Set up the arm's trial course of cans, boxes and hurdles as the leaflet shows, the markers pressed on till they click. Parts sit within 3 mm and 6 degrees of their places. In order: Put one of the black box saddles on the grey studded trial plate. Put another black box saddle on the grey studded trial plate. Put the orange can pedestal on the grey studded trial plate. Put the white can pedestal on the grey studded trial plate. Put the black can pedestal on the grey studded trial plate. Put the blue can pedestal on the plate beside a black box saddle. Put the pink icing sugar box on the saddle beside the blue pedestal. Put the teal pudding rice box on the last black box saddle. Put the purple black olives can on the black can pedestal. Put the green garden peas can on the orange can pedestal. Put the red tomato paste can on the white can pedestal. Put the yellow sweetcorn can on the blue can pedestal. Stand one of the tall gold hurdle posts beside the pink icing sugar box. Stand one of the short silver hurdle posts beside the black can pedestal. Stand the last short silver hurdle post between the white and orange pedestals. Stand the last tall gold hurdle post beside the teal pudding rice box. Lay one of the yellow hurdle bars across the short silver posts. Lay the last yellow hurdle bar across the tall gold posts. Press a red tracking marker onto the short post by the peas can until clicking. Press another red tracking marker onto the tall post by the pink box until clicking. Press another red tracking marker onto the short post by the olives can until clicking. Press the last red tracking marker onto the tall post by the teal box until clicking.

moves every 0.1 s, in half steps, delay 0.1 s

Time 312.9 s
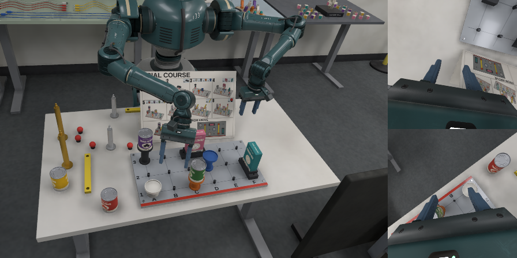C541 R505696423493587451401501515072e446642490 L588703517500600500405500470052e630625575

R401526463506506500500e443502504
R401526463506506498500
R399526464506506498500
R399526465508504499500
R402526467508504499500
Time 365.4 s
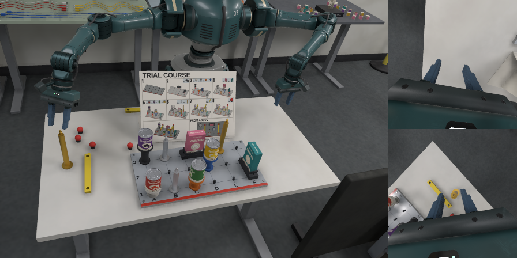C541 R412686449491591460403501523040e428636546 L633703541501600500405500469052e674626600

hold
R502518499
R502538499e503502497 Le500502500
R500558500
R500566500
R500564500
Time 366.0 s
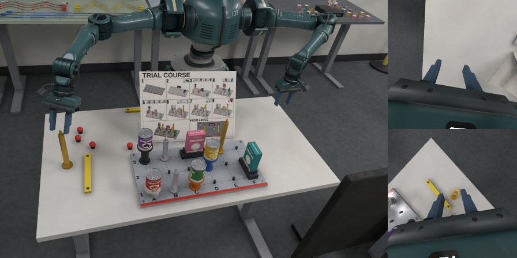C541 R412693449491591460403501523040e429637545 L633703541500600500405500469052e674626600

R500548500500500500460
R500526500
R500510500
hold
hold
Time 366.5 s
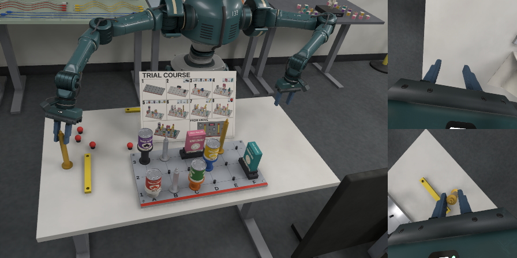C541 R412704449491591460403501524019e430640544 L633703541500600500405500469052e674626600

hold
hold
hold
R502478499
R506456498
R525446492500498500500
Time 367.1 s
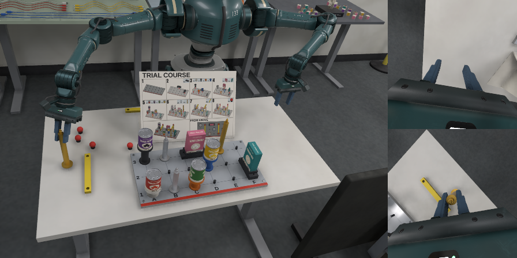C541 R412699449491591460403501523019e429639545 L633703541501600500405500469052e674626600

R546448486500496500500
R572452479500492500500
R587458475500492500500
R597460473500492500500
R598460475500490500500
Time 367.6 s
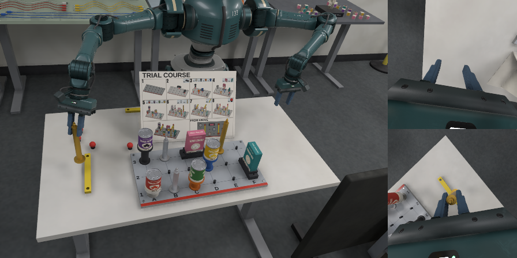C541 R432687443493591459402500517019e432636541 L633703541501600500405500469052e674626600

R599458477499490498500
R599458479499490498500e529478471
R600460481500490500500
R599458483500490500500
R600460485500490500500
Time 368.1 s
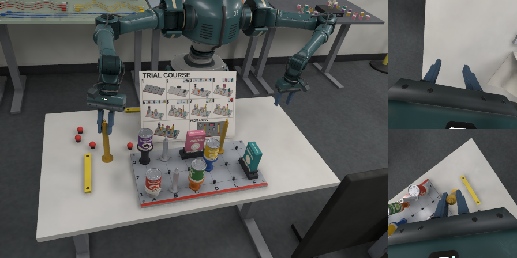C541 R456677438497591459400500509019e438632534 L633703541501600500405500469052e674626600

R601458487500490500500
R601460489500490500500
R600462491499492498500
R604468494499492498500
R604474496500490500500
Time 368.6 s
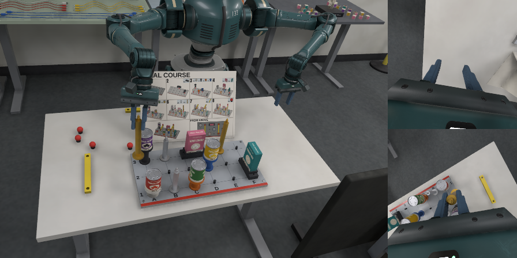C541 R486666435501591459400501499019e453627524 L633703541501600500405501469052e674626600

R607482497500488500500
R608486501500490500500
R607490504500490500500e562484477
R608494506498490501500
R607496508497490499500
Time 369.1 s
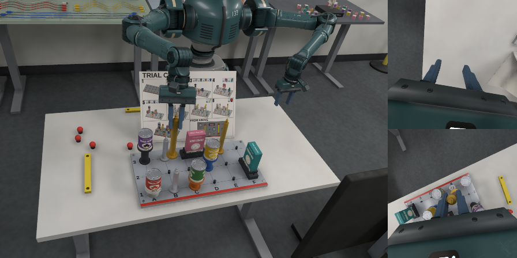C541 R516663435505591459401501490019e469623518 L633703541501600500405501469052e674626600

R609498512500490500500
R607498514500490500500
R608500516500490500500
R602506517500490500500
R596516517500490500500
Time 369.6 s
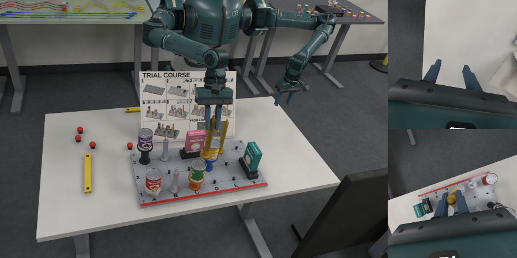C541 R545663439509591460402501480019e488623514 L633703541501600500405501469052e674626600

R582540516499492498500
R574564517499492498500
R567576516500494500500
R567580516500494500500
R561578516500494500500
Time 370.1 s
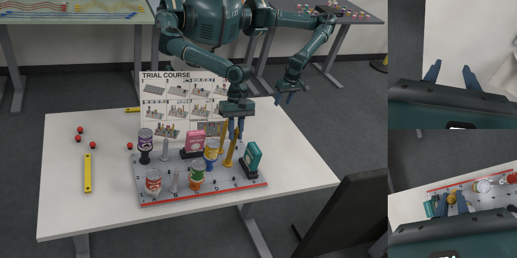C541 R563678443511591461403501475019e499629514 L633703541501600500405501469052e674626600

R549574514500494500500
R532562511
R516548507
R505526502
hold
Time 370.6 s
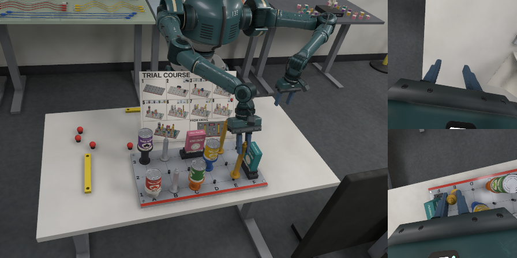C541 R573695445513591461404501471019e508639515 L633703541501600500405500469052e674626600

hold
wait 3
R500502500
R499506498
R500510500
R500510500
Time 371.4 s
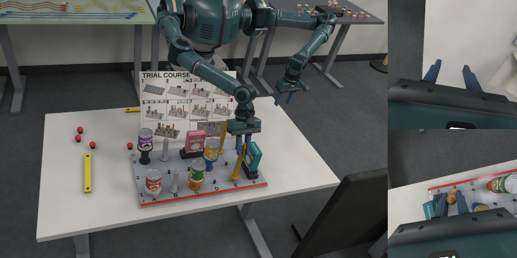C541 R573696445513591461404501471019e509639515 L633703541500600500405500469052e674626600

R500510500
R500508500
R500508500
R500508500
R500508500
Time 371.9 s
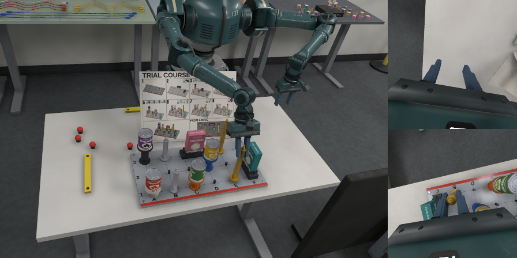C541 R573699445513591461404501471019e509640515 L633703541500600500405500469052e674626600

R501508502
R501510502
R500508500
R500504500
hold
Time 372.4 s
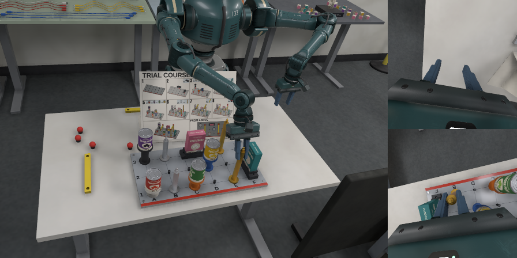C541 R573701445513591461404501472019e509642515 L633703541501600500405500469052e674626600

hold
R500502500500500500513
R500496500
R500478500
R500452500
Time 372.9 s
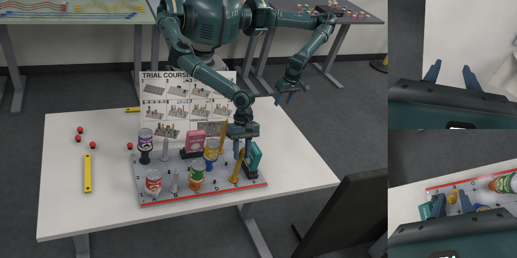C541 R573700445512591461404501471032e509642515 L633704541500600500405500469052e674626600

R500430500
R496420500
R485430500
R470450499500500500509
R445472499
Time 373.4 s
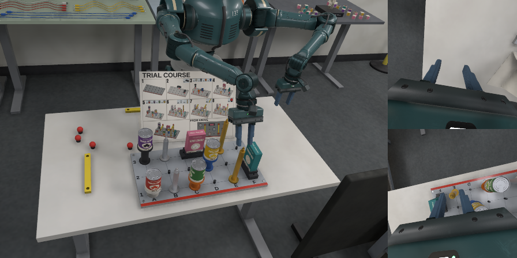C541 R570682445512591461404501471036e504632514 L633703541500600500405500469052e674626600

R423490497
R406502497502502499500
R398508499
R395512497e408498507
R395516497
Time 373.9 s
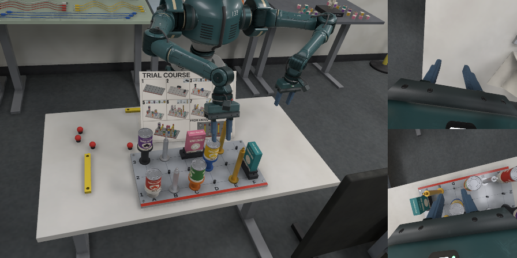C541 R545682445513591461404501472041e480631514 L633703541500600500405500469052e674627600

R395516497
R393516498
R395516497500502500500
R395516497
R395516497
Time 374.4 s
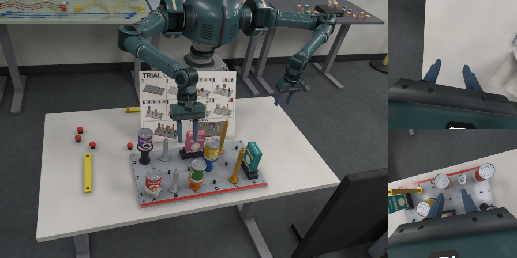C541 R516686444512591460404501473041e458633521 L633703541500600500405500469052e674627600

R396516499
R396516499501502502500
R395514497
R395514497
R395518497e457504533
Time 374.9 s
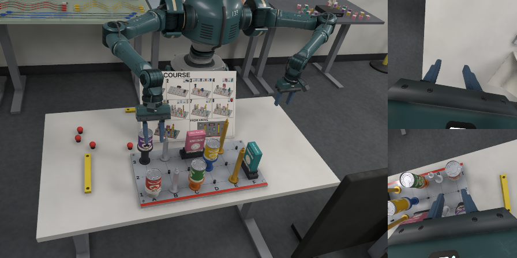C541 R487690444511591460404501474041e443636530 L633703541500600500405500469052e674627600

R398522499e464504528
R400530498500502500500e470508527
R406546497
R413558499
R418564499
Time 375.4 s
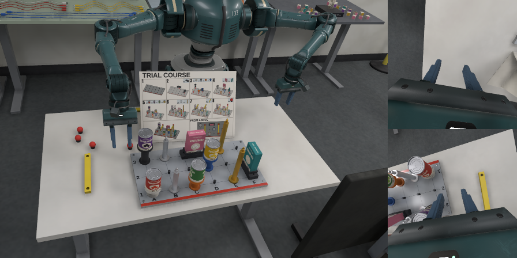C541 R464698443511591460403501474041e436638536 L633703541500600500405500469052e674626600

R418566499
R417566497
R419564498500502500500
R426564498
R436562498
